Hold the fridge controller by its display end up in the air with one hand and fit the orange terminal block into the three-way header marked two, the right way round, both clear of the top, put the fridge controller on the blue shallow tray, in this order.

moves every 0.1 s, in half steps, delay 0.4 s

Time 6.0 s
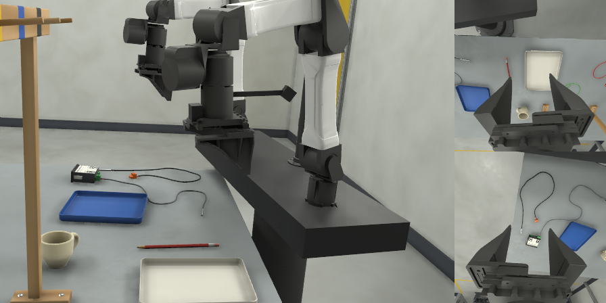C515 R455560616499600499531500405075 L508567464503600501532500405075

hold
R485504491499502506500
R461510477499504511500
R429520457498508520500
R396536438497512525500
R368554419495514532500
R353568414495516535500
R350580413495518538500
R351588415493518539500
R362600419494518541500
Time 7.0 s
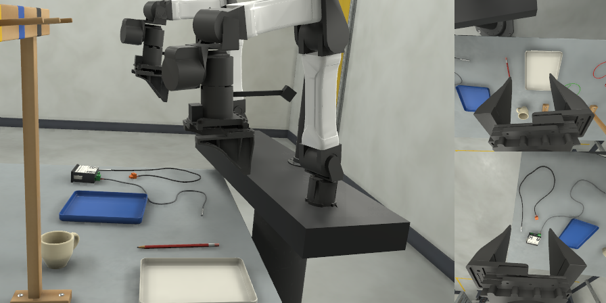C515 R448563612495600499529500404075 L508567464503600501532500405075

R375614426493520539500
R386622433494520541500
R395632441494522541500
R414630454496520537500
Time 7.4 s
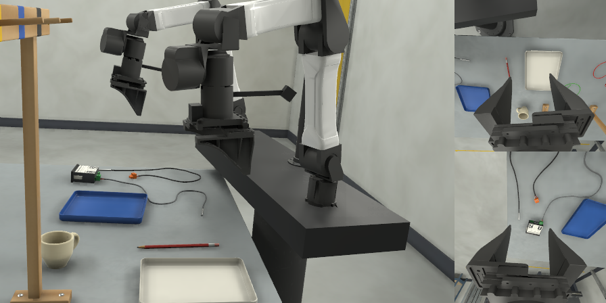C515 R431575601483599498522502403075 L508567464503600501532500405075

R431616463497520534500
R445580470494518533500
R454536475491514533500
R461508480491510530500
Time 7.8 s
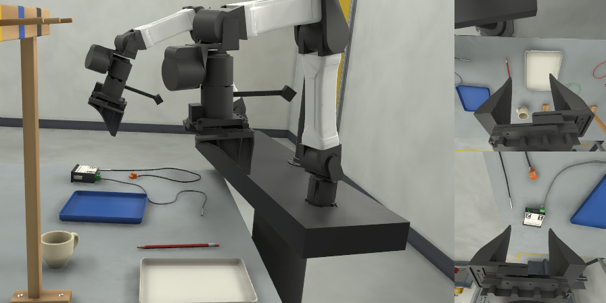C515 R417590593468595497515502401075 L508567464503600501532500405075

R469498484
R477492488495506517500
hold
hold
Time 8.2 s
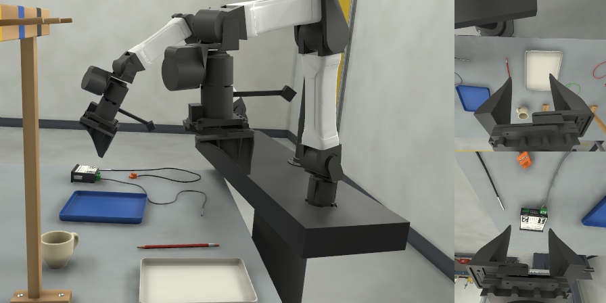C515 R412602590458591498508501400075 L508567464503600501532500405075

R487500497501502507500
R477512500504500505500
R463522502506500508500
R448530499506498511500
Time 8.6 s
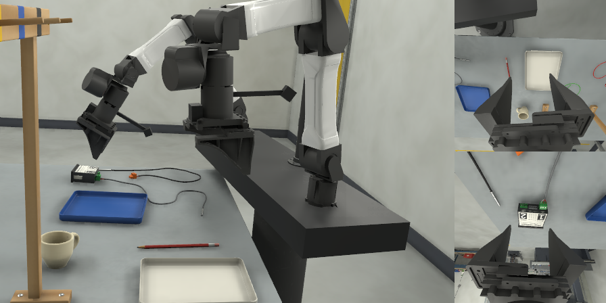C515 R409602589453588497506500400075 L508567464503600501532500405075

R449542495507496512500
R464550493507496512500
R479550496508496509500
R489546496506496508500
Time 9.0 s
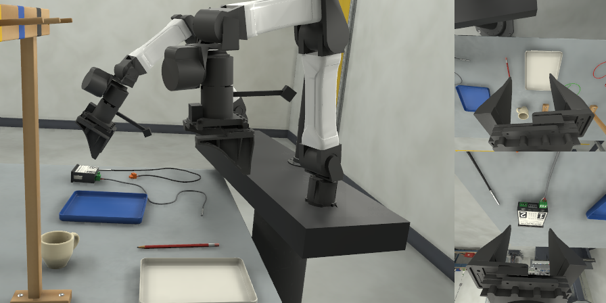C515 R408602589452588498506500400075 L508567464503600501532500405075

R496540498507496505500
hold
hold
hold
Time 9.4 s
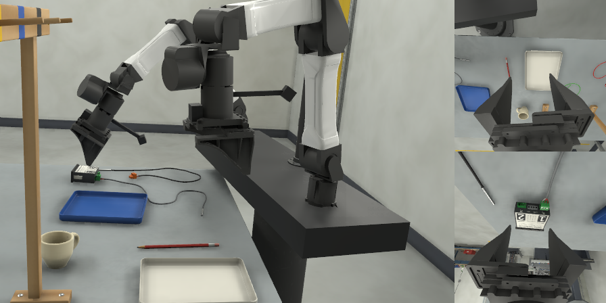C515 R404608588449586498508502400075 L508567464503600501532500405075

R508532504
R511536504505502496500
R514544504503506495500
R515548506504508492500
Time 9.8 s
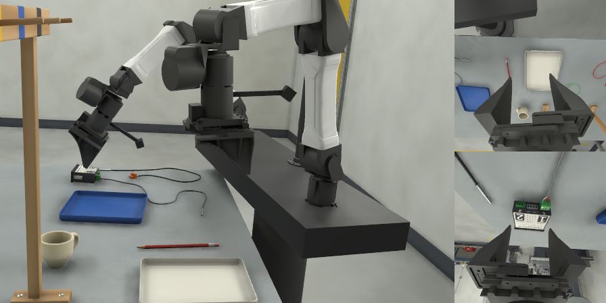C515 R403609587447585498508502400075 L508567464503600501532500405075

R515552506
R511550504505502493500
R508548504507498497500
R504544502
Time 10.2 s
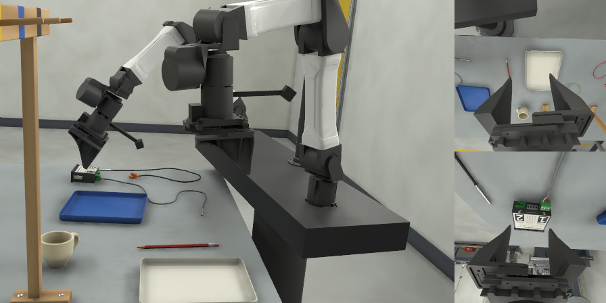C515 R403610587448585498507502400075 L508567464503600501532500405075

R501542502
hold
hold
hold
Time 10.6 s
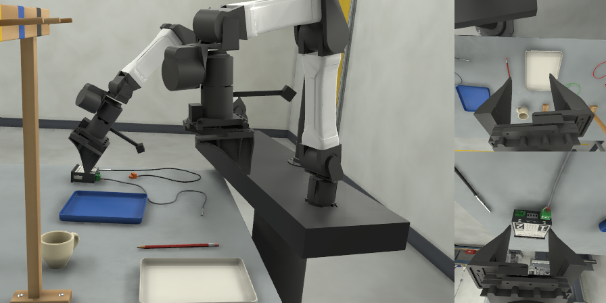C515 R404614588450587499506503400075 L508567464503600501532500405075

hold
R500518500504496502500
R499514498
R496512498505494503500
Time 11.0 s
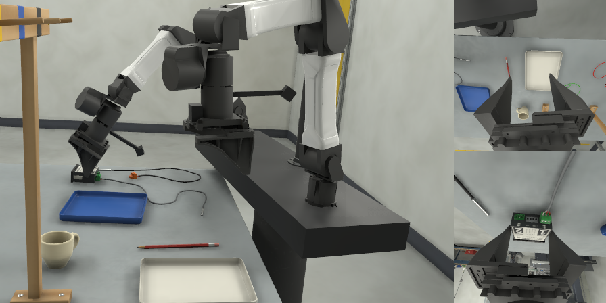C515 R403615587449586499506503400075 L508567464503600501532500405075

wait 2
R502512496505500503500
R506514498505506503500
hold
R506514498505508503500
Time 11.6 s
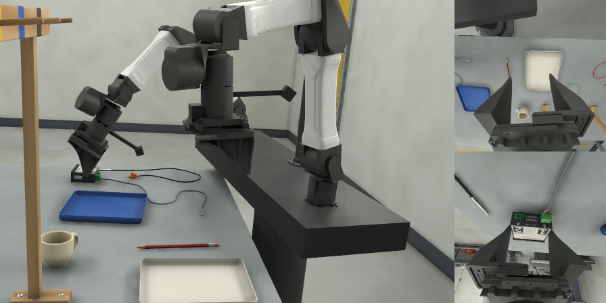C515 R403615587449586499508503400075 L508567464503600501532500405075

hold
hold
R504514502504504502485
hold
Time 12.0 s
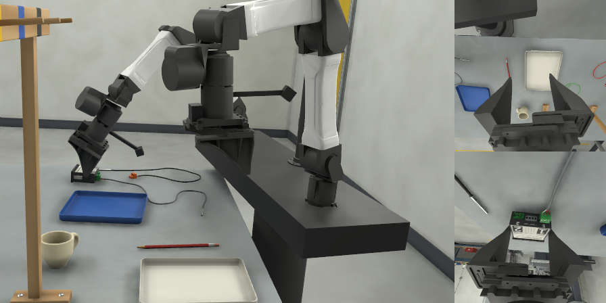C515 R403615587448585500507504400075 L508567464503600501532500405075

R506514501503502500500
hold
R507510499503500500500
R517490496500492497500
